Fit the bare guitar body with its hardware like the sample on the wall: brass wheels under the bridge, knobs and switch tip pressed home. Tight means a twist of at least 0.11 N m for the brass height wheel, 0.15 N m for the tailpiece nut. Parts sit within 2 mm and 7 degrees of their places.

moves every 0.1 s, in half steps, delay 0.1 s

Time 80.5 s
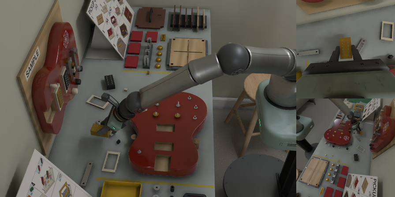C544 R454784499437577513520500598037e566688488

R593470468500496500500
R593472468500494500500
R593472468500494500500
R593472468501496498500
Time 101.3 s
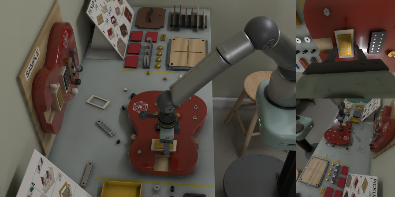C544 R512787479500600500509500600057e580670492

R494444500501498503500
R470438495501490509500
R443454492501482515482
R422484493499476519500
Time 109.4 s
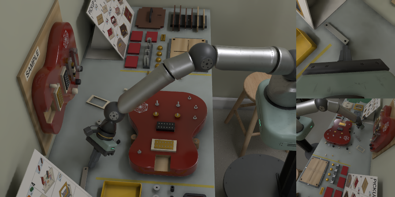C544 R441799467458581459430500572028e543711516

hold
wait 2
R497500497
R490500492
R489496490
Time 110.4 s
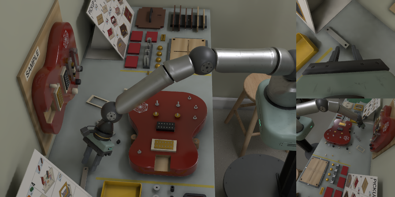C544 R439795465458581459430500572039e543712514

R500488500
hold
hold
R500476500500500500540
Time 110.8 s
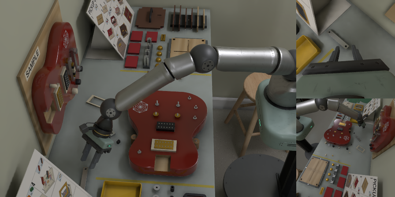C544 R439793465458581459430500572039e543711514

R500450500500500500540
R500430500500500500540
R500428500500500500531
R500434500
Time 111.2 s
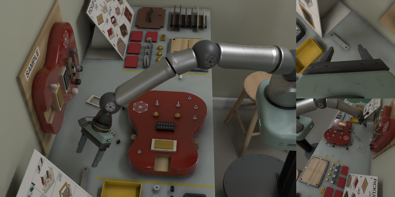C544 R439781465458581459430500572100e546704514

R500446500
R500470500
R500490500
hold
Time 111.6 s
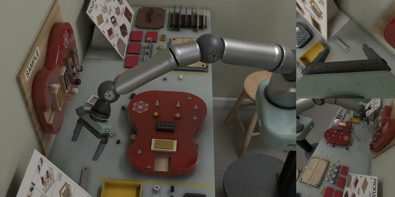C544 R439772465458581459430500572110e547700514

hold
hold
R499500502
R501500504 B500501500
R500500506 B500503500
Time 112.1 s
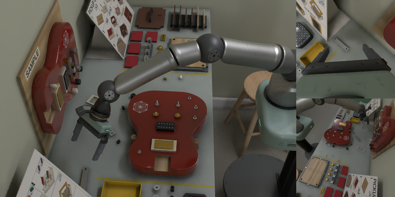C544 R439772465458581459430500572110e547700515

R500500506 B500504500
R501500509 B500505500
R502500511 B500506500
R502500511 B500506500
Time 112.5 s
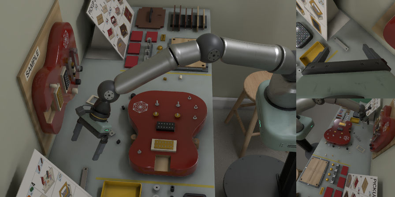C544 R439772465458581459430500572110e547699514

R502500513 B500507500
R500500517 B500508500
R501502520 B500510500
R503500520 B500510500
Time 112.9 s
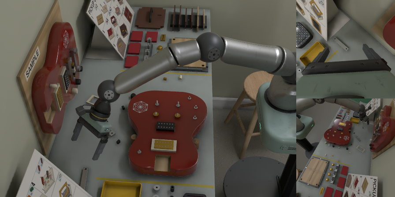C544 R439772465458581459430500572110e547698513

R503498522 B500511500
R502500524 B500512500
R502502524 B500513500
R502500524 B500513500
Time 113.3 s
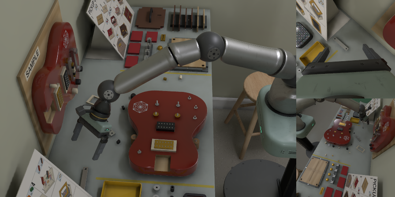C544 R439772465458581459430500572110e547696511

R503500527 B500513500
R504500531 B500514500
R502500529 B500515500
R502500529 B500515500
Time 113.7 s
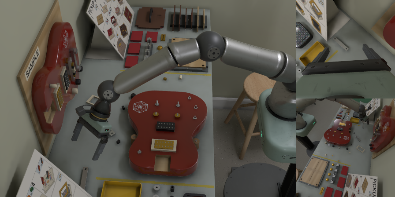C544 R439772465458581459430500572110e546694509

R504500531 B500516500
R505500534 B500516500
R503500533 B500516500
R503500533 B500516500
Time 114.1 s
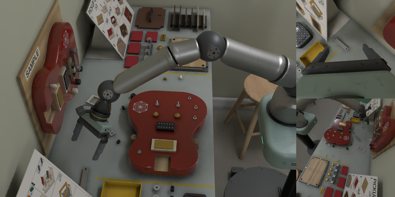C544 R439772465458581459430500572110e546692506

R503500533 B500517500
R504500531 B500517500
R503500533 B500517500
R503500533 B500517500
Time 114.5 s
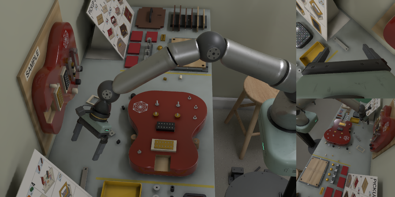C544 R439772465458581459430500572110e546691503

R503500533 B500516500
R503500533 B500516500
R503500533 B500516500
R504500531e504494512 B500516500
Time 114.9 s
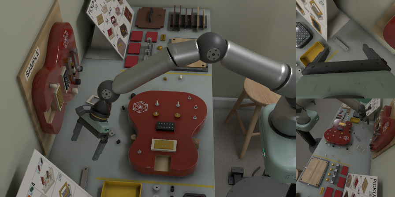C544 R439772465458581459430500572110e546690501

R504500531 B500516501
R504500531 B500515500
R502500529 B500514500
R502498529 B500514500
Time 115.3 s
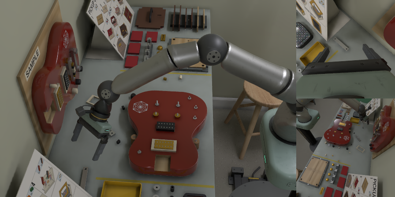C544 R439772465458581459430500572110e546689497

R503500527 B500514500
R502500524 B500513500
R502500524 B500512500
R502500524 B500511500
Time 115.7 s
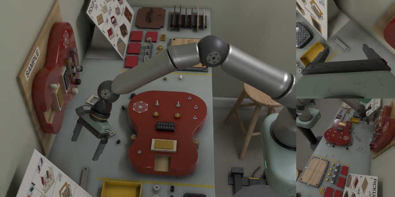C544 R439771464458581459430500572110e546688495

R503500520 B500511500
R502500518 B500510500
R502500518 B500509500
R502502518 B500508500
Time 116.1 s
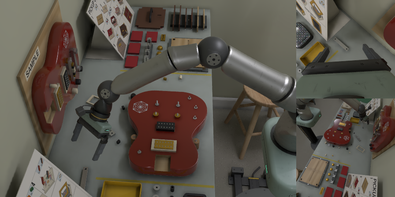C544 R439771464458581459430500572110e546688493

R502500513 B500507500
R500500511 B500506500
R500500511 B500505500
R501500509 B500505500
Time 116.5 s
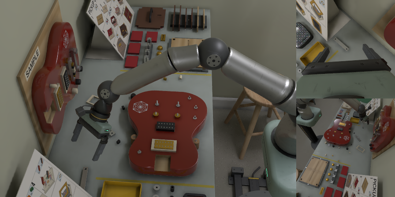C544 R439772464458581459430500572110e546688491

R500500506 B500504500
R501500504
hold
hold
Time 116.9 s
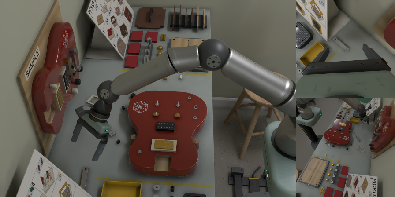C544 R439772464458581459430500572110e547688491

hold
R497514484506484496500
R495532466512466490460
R490560452517454487460
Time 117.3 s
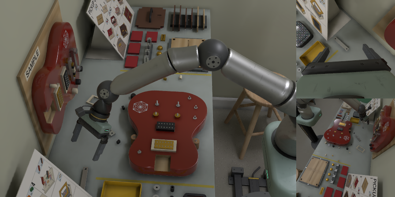C544 R439774462464583458424500565110e543694488

R491578450520448486460
R493580461517460489470
R496564477510476495500
R499530491504488499500
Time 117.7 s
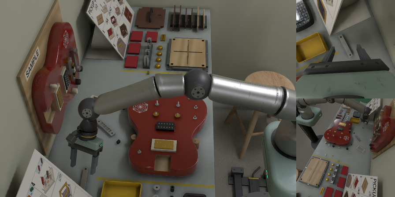C544 R437790453485591461407501538070e534718479

R499510497
hold
hold
hold
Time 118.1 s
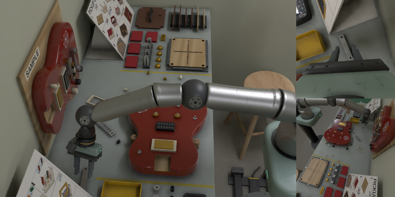C544 R437792452486591462406500534040e533719479

hold
R500518500
R500536500
R498536499
R500524500
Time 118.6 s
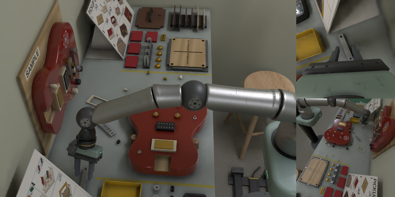C544 R437797452486591462406500535040e533723479

R500512500
R500506500
hold
R500500500502500501460
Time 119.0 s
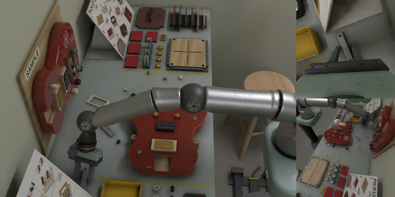C544 R437800452486591462406500535040e532724479

hold
hold
hold
hold
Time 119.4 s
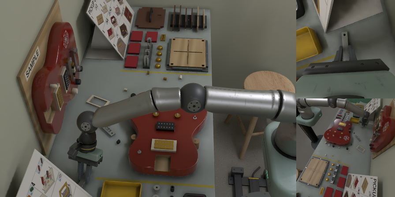C544 R437799452486591462406500534017e533723479

hold
R507474505500504500500
R514448514500508500500
R533440533500516500500
R551456553500524500500
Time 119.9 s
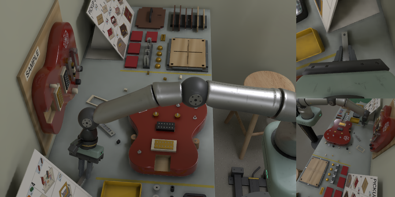C544 R439792454484591463408499539017e536709482

R565466566500530500500
R572478571499534497500
R573486574499534497500
R572486576501534498500
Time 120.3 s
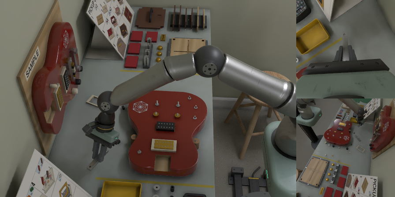C544 R453786469475591467420500560017e548686491

R575486574501536498500
R575486574500536500500
R573484574500534500500
R573484574501534498500e553450507
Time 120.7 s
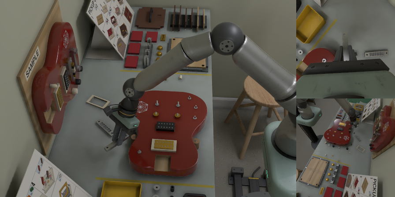C544 R470783486467591476439499580017e561671496

R573484574501536498500e554454505
R573484574500536500500e554458509
R574484576500534500500e552462509
R572484576501534498500
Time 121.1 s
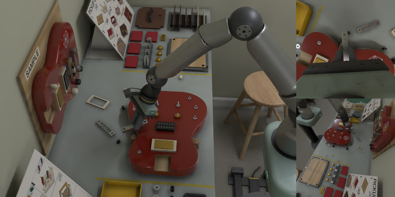C544 R486779503462591485464500593017e573661498

R572486576501536498500
R574486576500536500500
R575484574500534500500
R573486574500534500500
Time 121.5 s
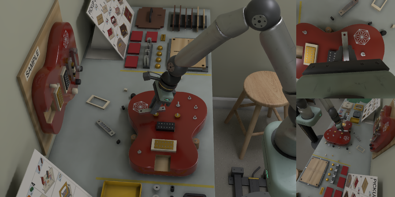C544 R503776520459591496490500600017e585655499

R559500560500528500500
R542514541501520498500
R522514521501510498500
hold
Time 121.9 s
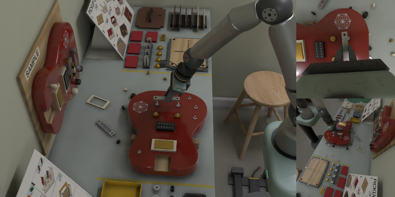C544 R514776532460591504509500600017e589653501

hold
R498500499
hold
R497504501
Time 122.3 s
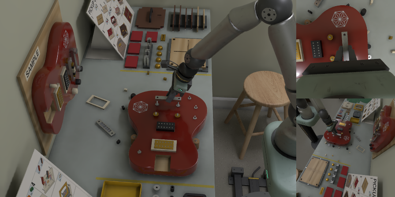C544 R515777532460592504509500600017e589654501

R495508502499498502500
R497510503
R499508502
R501508498
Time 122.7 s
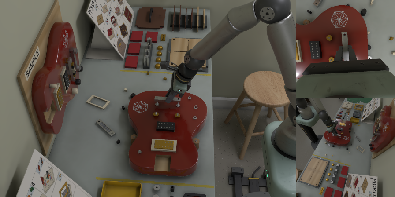C544 R514779532459591504509500600017e588655503

R500510500
R500516500
R500522500
R500520500
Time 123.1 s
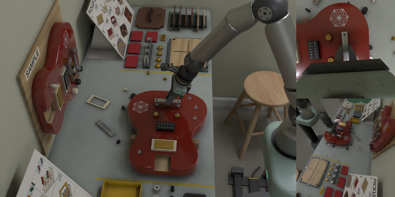C544 R514782532459591504509500600017e587656506

R500518500
R500510500
hold
hold
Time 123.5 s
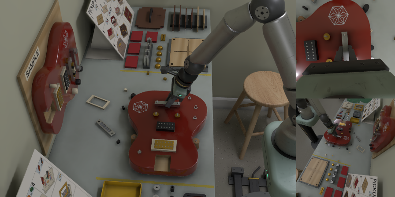C544 R514784532459591504509500600017e586657508

R500502500500500500510
R500502500500500500508
hold
hold
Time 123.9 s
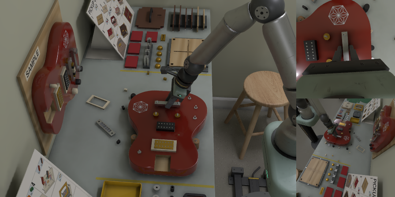C544 R514785532459591504509500600025e586657508

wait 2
R500474500
R501450503501496498500
R510452512501470492500
R523470530501442485510
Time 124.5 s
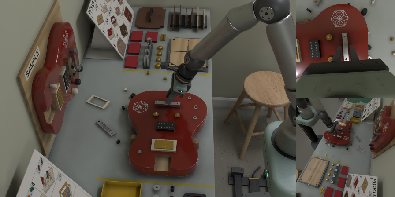C544 R515777533461592500498499600025e589654504

R534488542503426480500
R535498543506418479500
R537504545509416480500e483520528
R537504550513414481500e484518522
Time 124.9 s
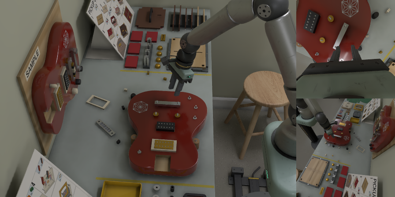C544 R523775543481597487441499581035e588658511

R535502549519414483500e491514520
R534504553520416486500
R533516550519420490500
R528532546519430494500
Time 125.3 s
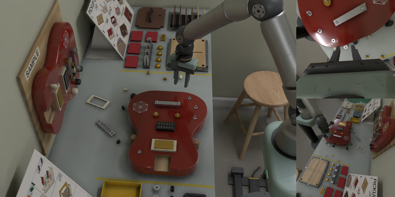C544 R531777555498600495404500529035e586661515

R516552527511456498500
R505566508504484499500
R499564502
R500548500
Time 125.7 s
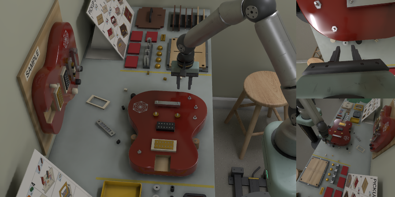C544 R533790558500600500400500509035e582666521

R500526500
hold
hold
R500500500
R500504500
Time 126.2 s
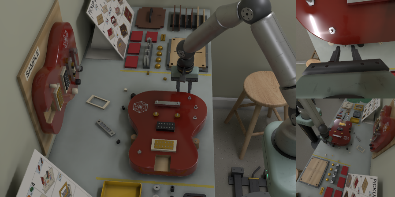C544 R533793558500600500400500509035e581668522

R500518500
R500532500
R500532500
R501524498
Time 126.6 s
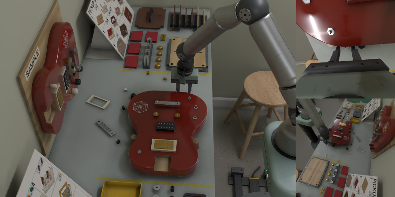C544 R533798558500600500400500509035e579670524

R501512498
R500504500
hold
R500500500500500500465
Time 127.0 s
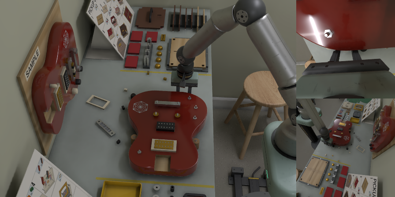C544 R533801558500600500400500509035e578671524

hold
hold
hold
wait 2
R500472500
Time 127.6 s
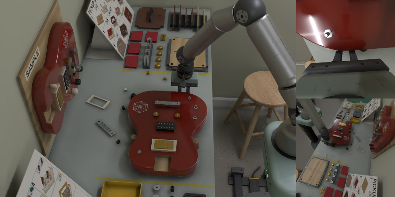C544 R533801558500600500400500509020e578671524

R498442499500498500500
R498424493500492500500
R496418488500482500500
R493418472500464500500
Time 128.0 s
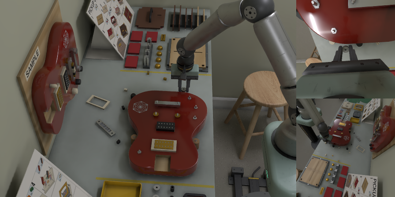C544 R532785557500600500400500502020e585663519

R487428455498444499500
R483452443498426499500
R482478434500414500500
R479494429500410500500e502490482
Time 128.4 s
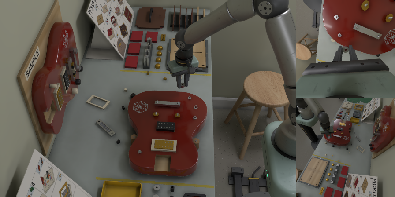C544 R529774545500600500413500450020e591657513

R481504431500412500500
R484516445500428500500
R488526462498450499500e496512522
R493520478497474501500e500512523
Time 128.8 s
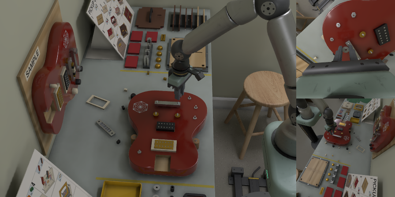C544 R525777532500600500452500412020e590658513

R499506496499492502500
R501498498
hold
R500502500
